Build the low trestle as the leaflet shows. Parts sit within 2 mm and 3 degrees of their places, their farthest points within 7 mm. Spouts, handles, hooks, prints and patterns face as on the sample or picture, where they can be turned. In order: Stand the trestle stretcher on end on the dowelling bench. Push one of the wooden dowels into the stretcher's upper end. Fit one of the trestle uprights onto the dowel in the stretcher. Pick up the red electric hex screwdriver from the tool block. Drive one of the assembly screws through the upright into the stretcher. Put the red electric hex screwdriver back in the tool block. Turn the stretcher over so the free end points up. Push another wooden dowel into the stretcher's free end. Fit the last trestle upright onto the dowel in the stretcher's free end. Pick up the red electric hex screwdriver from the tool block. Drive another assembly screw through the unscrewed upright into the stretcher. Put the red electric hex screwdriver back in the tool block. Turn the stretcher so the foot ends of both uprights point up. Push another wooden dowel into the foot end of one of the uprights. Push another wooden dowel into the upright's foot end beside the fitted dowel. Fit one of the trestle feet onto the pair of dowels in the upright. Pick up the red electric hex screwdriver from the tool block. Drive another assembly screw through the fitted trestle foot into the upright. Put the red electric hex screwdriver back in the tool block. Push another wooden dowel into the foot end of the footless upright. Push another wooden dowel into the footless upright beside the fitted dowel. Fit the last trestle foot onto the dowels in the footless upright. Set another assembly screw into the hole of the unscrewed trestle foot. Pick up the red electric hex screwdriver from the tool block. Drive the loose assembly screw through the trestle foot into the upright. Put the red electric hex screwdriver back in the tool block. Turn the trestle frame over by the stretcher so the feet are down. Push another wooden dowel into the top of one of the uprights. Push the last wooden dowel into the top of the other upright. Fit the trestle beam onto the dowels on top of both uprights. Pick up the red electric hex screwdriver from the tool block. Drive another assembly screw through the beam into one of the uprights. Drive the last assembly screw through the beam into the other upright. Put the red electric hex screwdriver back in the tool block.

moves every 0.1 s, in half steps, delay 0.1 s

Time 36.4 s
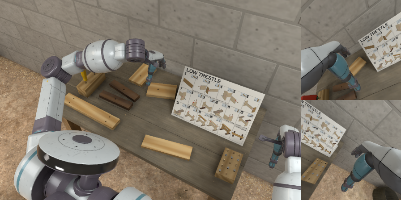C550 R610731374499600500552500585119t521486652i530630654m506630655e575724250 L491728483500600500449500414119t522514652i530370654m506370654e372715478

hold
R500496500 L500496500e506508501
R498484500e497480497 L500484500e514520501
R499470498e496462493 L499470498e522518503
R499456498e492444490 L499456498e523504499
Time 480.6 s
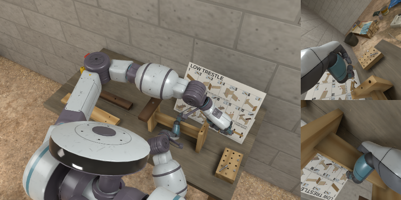C550 R523781450543483589506599515024t521529650i530581651m506566651e524818310 L560752416523596516422509562000t524454633i527430635m509445583e420700465

L441490523497516503500m500500498
L470514513498508501500e473510502
L490520506e492504500
Lt500498499m500500501
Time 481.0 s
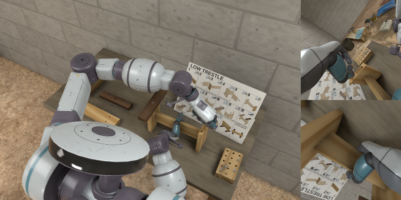C550 R523781450543484589506599515024t522529650i530581651m506566651e524819310 L549751420524596513429509570000t524454633i527430635m509445581e412702466

L500500500500500502500i500502499m500500502
Lm500500503
hold
Lt501496498i501504498m500500499
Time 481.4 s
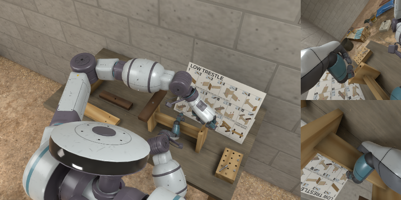C550 R523781450543483589507599515024t522529650i530581651m506566651e524818310 L549751420524596513429508570000t524454633i527430635m509445583e412702466

Lt501495498m500500497
Lm500500497
Lm500499497
hold
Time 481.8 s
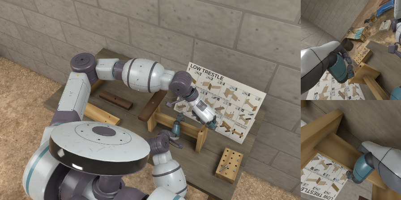C550 R523781450543483589507599515024t522529650i530581651m506566651e524818310 L549751420524596513429508570000t524454633i528431635m509444580e412702466

hold
L493506494497500503500
L486510490494500509500
L486516490493500511500
L488520491494500509500
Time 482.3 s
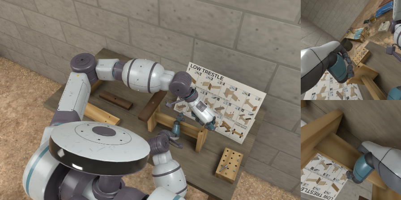C550 R523781450543483589507599515024t522529650i530581651m506566651e524818310 L547753419520598510428507569000t524454633i528431635m509444579e412703466

L493520494
L500516498498500501500
hold
hold
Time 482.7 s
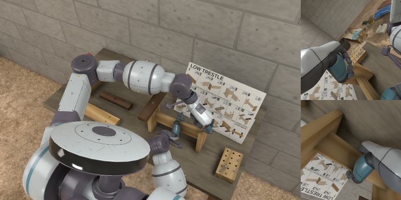C550 R523781450543483589507599515024t522529650i530581651m506566651e524818310 L546757418517598507428507569000t524454633i528430635m509444579e413705466

L500500500
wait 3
L500502500
L500506500
hold
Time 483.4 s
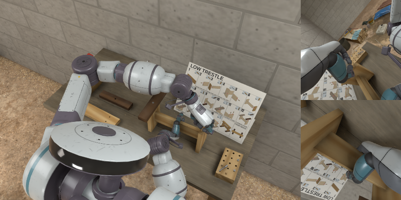C550 R523781450543483589507599515024t522529650i530581651m506566651e524818310 L546757418517598507428507569000t524454633i528431635m509444579e413705466

hold
Lt501494498i501505498
Lt501496498i501504498m500500499
Lt501494498i501505498
Lt501493497i501506497
L500502500t501492496i501507496
L500504500t501491496i501508496
L500506500t501494497i500505498
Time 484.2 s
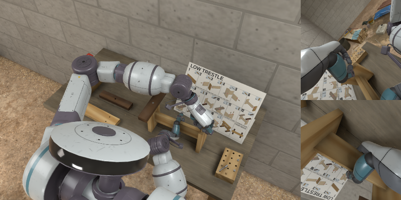C550 R523781450543483589507599515024t522529650i530581651m506566651e524818310 L546758418517598507428507569000t525454633i528431634m509444578e413705466

Lt501495498i500504499
Lt501494498i501505498
Lt501493497i501506497
Lt501492496i501507496
Lt501491496i501508496
Lt502490495i502509496
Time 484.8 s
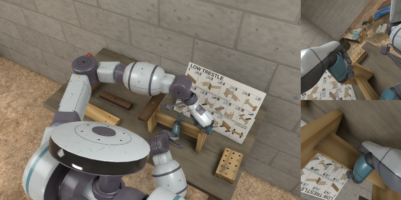C550 R523781450543483589507599515024t522529650i530581651m506566651e524818310 L546758418517598507428507569000t525454632i528432634m509444578e413706466

hold
L502504500
L500506500
L500506500
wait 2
L500502500t501495498i500505498
L500498500t500501500i500501500
Li500499500
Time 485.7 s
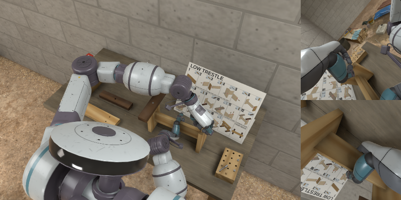C550 R523781450543483589507599515024t522529650i530581651m506566651e524818310 L546758418517598507428507569000t525454633i528431635m509444578e413706466

hold
Lt500500499i500499500
L500498502t500501500i500499500
L502484500t500505500i500494500m500500501
L502470499500500502500t500507500i499491500m500501506e506478499
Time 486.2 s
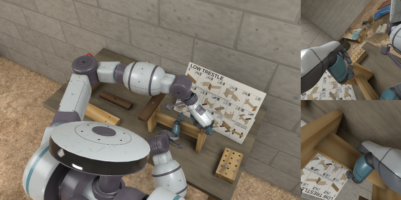C550 R523781450543483589507599515024t522529650i530581651m506566651e524818310 L546758418517598507428507569000t524456633i528429635m509444578e413705466

L505476495498500508500t500504500i499493500m500501507
L508492492495500513500i499498500m500500507
L511502490492500515500m500500507
R500500500 L512502493493498513500m500500506
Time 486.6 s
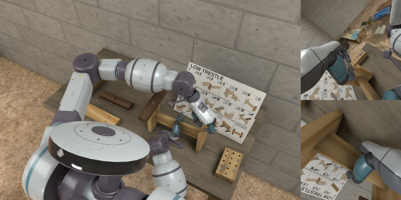C550 R523781450543483589507599515024t522529650i530581651m506566651e524818310 L547754416509600504428504569007t524461633i527422635m509445587e418702465

L511500490495498513500m500501505
L509502490495500513500
L506508493496500509500
L502516499m500500501
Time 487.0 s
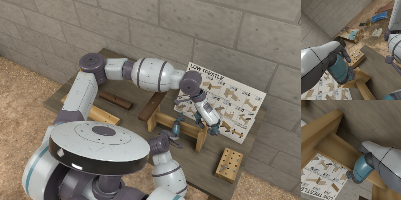C550 R523781450543483589507599515024t522529650i530581651m506566651e524818310 L548754414501600500427500569007t524461633i527422635m509446592e424702465

L500518500
L500520500
L500524500t499501502e500504500
L500526502
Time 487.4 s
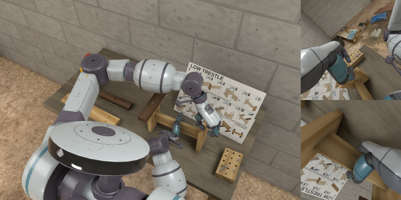C550 R523781450543483589507599516024t522529650i530581651m506566651e524818309 L548757414500600500427500568006t525461631i527422635m509446593e424703465

L500528502500500500500
L500532500t499502503
L502534500t499502504
L502538500t499503505
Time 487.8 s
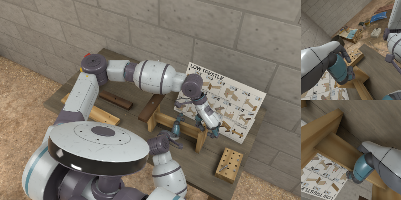C550 R523781450543483589507599516024t522529650i530581651m506566651e525818309 L548759414500600501427499568005t524460630i527422635m509446593e424703465

Lt499503506
Lt499504507
hold
Lt499505508
hold
Lt499506509
L502536500
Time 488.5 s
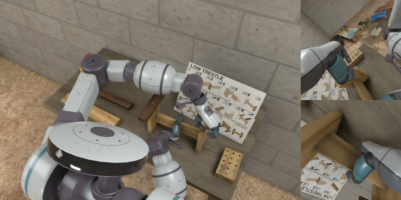C550 R523781450543483589507599516024t522529650i530581651m506566651e525818309 L548759414499600501427499568005t524460630i527422635m509446593e425703465

L502524500t499507509
L502508500t499507509
L501488502
L501472504t500507506e496486501
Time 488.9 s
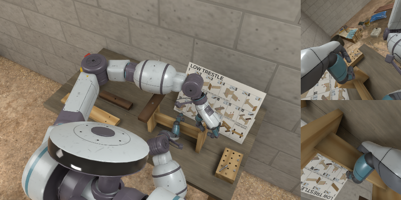C550 R523781450543483589507599516024t522529650i530581651m506566651e524818309 L548757414499600501427499568006t524461636i527422635m509446593e425702465

L499464504t500505502e494478501
L498466500t501498496
L500480498t500495494
hold
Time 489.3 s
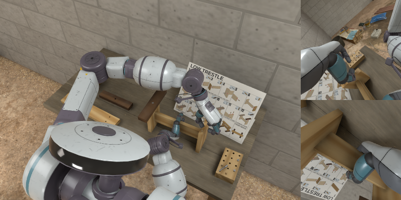C550 R523781450543483589507599515024t522529650i530581651m506566651e524818309 L548751414500600500427500568010t524465637i527422635m509446593e424699465

Lt500498497
hold
Li499500501
Lt501504505i499494508m500500505
Lt500517516i499478518m499497525
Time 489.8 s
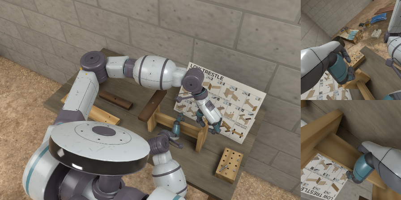C550 R523781450543483589507599515024t522529650i530581651m506566651e524818310 L548750414500600500427500568007t524462633i526422636m509446593e424699465

Lt500532520i501460518m497472550
Lt499540513i504461509m497433552
Lt498533503i505473500m499437533
Lt498519498i503488498m500459510
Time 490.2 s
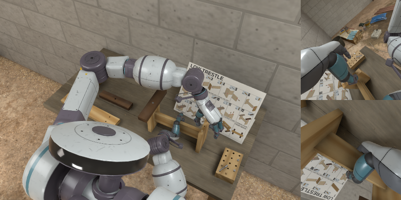C550 R523781450543483589507599515024t522529650i530581651m506566651e524818310 L548751414500600500427500568090t524500654i528378655m505401652e424699465

Lt498509498m500480500
Lm500490499
hold
hold
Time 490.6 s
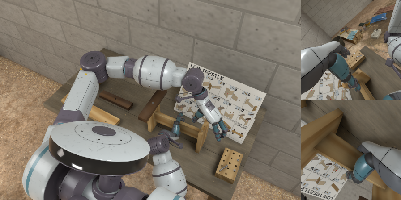C550 R523781450543483589507599515024t522529650i530581651m506566651e524818310 L548751414500600500427500568119t521514652i530371654m506371655e424699465

L488494516500494500500t500499501i500502501m500502500
L473488535500486500500t500495501i500506501m500505500
L455482557500478500500t500492501i500509500m500509500
L445478573500472500500t500490501i500509500m500510500e417476505
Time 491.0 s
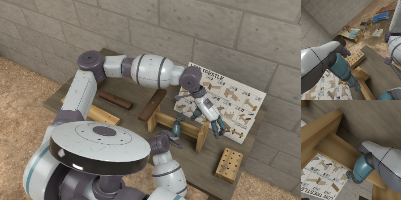C550 R523781450543483589507599515024t522529650i530581651m506566651e524818310 L545749419500600500422500563116t521511652i530376655m506374654e416698466

L439474582500468500500t500489501i500509500m500511500
Rt504544484i498485497 L437472582500468500500i500509500m500511500
L439472584500468500500i500511500m500511500e415480494
L439472584500468500500t500498498i500511500m500511500e418478491
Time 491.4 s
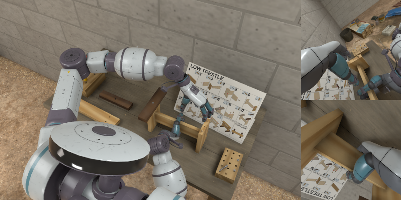C550 R523781450543483589507599515024t522529649i528581651m506566651e524818310 L530742439500600500408500540088t521498654i530390655m506390654e396693465

L437474584500468500500t500495499i500505500m500505500e416486488
Re500498500 L437474584500466502500t500491500i500504500m500505500e423486486
L435476583501466502500t500490500i500503500e430484483
L435478583502466500500t500498500m500502500e430484481
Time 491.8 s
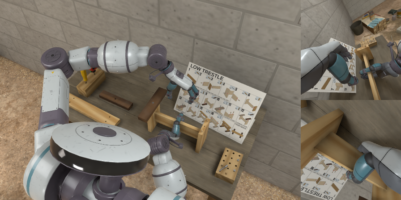C550 R523780450543483589507599515024t522529649i528582651m506566651e525818310 L518737455500600499402500519074t521492653i529397655m506396654e378689462

L428492577500466500500t500493500i500507500m500504500e425496478
L423496574500464500500t500499500i501500500m500501500e424502475
L418506569502464500500i500499500e422506473
L415520562502464500500t500499500i500497500e423508469
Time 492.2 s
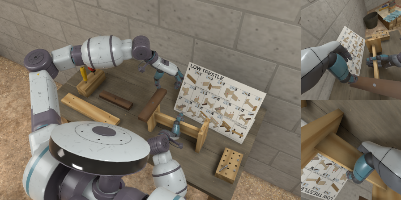C550 R523781450543483589507599515024t522529649i528582651m506566651e524818310 L501735472500600499400500492066t521486653i530401655m506399654e361690457

L414530551502464500500e424512467
L411536544500464502500e426514464
L410544540500466502500
L411550536502468500500
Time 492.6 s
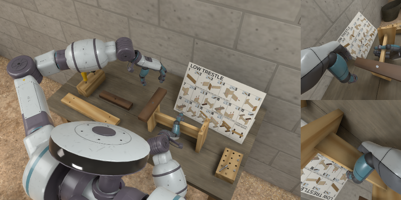C550 R523781450543483589507599515024t522529649i528582651m506566651e524818310 L482742483500600499406500465066t521485653i530399655m506399654e345693449

L412554530502468500500
L412552530500466500500
L412552530500468500500e442514457
Rt503543485i501484497 L410552532501468502500
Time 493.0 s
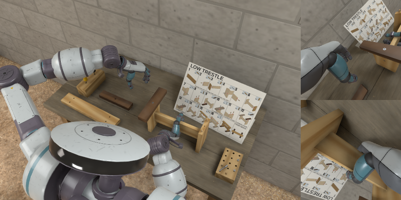C550 R523781450543483589507599515024t522529649i528582651m506566651e524818310 L460756491500600500420500441066t521485653i530399655m506399654e331698439

L412552530501468502500
L412554530500468500500
L412552532500466500500
L412554530500468500500
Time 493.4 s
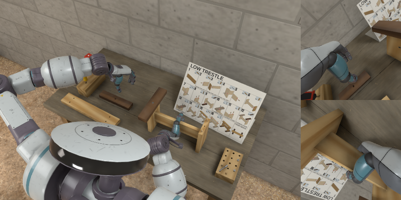C550 R523781450543483589507599515024t522529649i529582652m506566651e524819310 L443766497500600499434500424066t521485653i530399655m506399654e320702430

L428562526502474500500
L446568520501480502500
L473562510500488502500
L491546502
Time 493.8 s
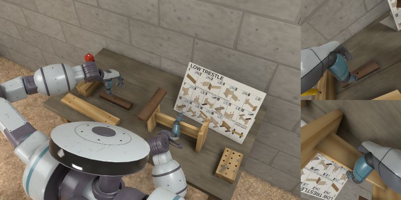C550 R523781450543483589507599515024t522529649i529582652m506566651e524819310 L429779502500600499449499414066t521485653i530399655m506399654e316705426

L500524500502500500500
hold
hold
hold
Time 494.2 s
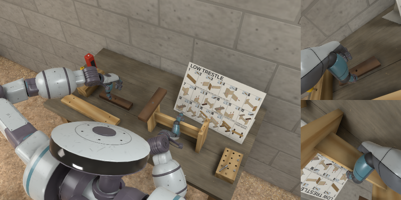C550 R523781450543483589507599515024t522529649i529582652m506566651e524819310 L429784502500600500450500413066t521485653i530399655m506399654e316706426

L500502500
hold
hold
hold
L499518498
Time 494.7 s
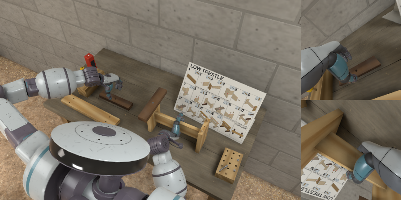C550 R523781450543483589507599515024t522529649i529582652m506566651e524819310 L429784503500600500450500413066t521485653i530399655m506399654e316706426

L499538498e503498505
L499552498
L500554500
L500552498
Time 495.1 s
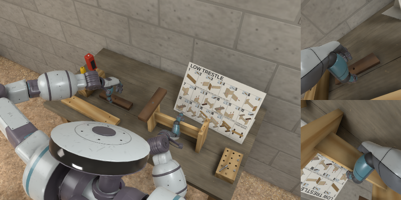C550 R523781450543484589507599515024t522529649i529582652m506566651e524818310 L428794502500600500450500413066t521485653i530399655m506399654e318706427

Rt502543485i500483496m501492498 L500540500
L500528500
L498518500
L500508500
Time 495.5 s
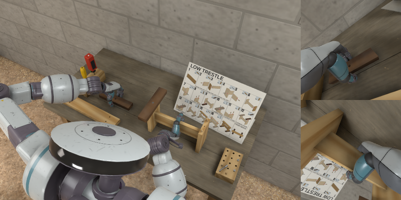C550 R523781450543483589506599515025t521529649i529581651m506567652e524818310 L428800502500600500450500413066t521485653i530399655m506399654e319708429

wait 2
L498502500
L498500500t500498500i500502500m500502500
L500498500t500495500i500505500m500505500
hold
Lt500495500i500505500m500505500
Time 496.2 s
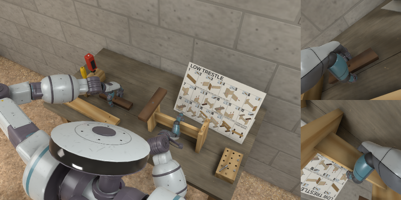C550 R523781450543484589506599515025t521529649i529581651m506567652e524818310 L428800502500600500450500413060t521482653i530402655m506402654e319708428

Lt500496500i500505500m500505500
Lt500496500i500505500m500505500
Rm500490495 Lt500496500i500506500m500505500
Lt500496500i500506500m500505500
